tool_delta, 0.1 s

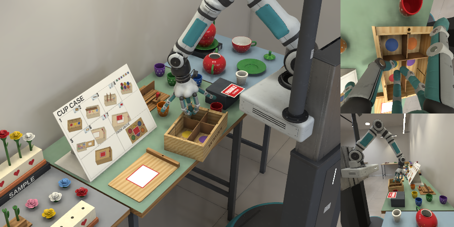R 77 1329 1839, 22 97 -5, 14 -9 -99, 12, tips 0 -14 147, 107 -35 135, 8 11 147, -9 11 146, -113 -37 129. Base. Camera 1435, 0 59 81, 100 1 0

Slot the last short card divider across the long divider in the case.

R503471492497496522500t500500500i503499497m500501500r500500500l501500500 B500500500
